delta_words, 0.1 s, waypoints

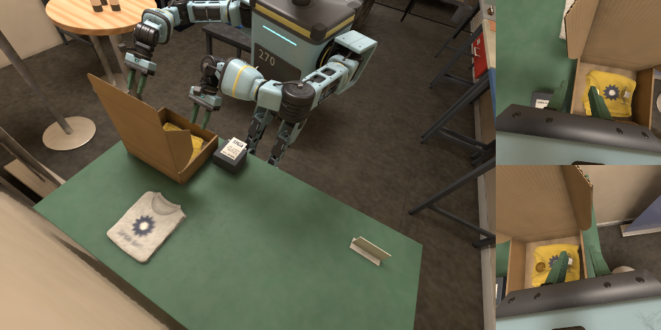R -398 631 806, -28 78 -55, -90 -1 44, 40. L -121 635 638, -26 87 -42, -83 2 56, 40. Base. Camera 900, 8 81 58, 99 -10 0

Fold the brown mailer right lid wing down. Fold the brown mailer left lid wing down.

R left 22 up 16 near 11 tipaway 6 ccw 8 tipright 1 L right 2 up 15 near 24 tipaway 6 cw 9 tipright 6 B500500500
